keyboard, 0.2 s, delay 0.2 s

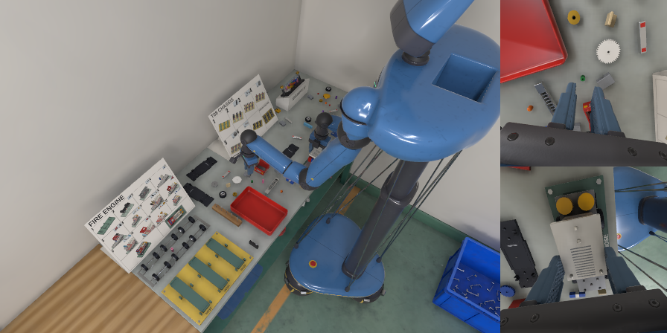R 338 1330 1153, 0 100 0, 80 0 -60, 58. L -6 1327 1040, 0 100 0, -42 0 91, 23. Base. Camera 1444, 0 78 62, 100 0 0

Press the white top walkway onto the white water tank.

R> f7 s1 x10
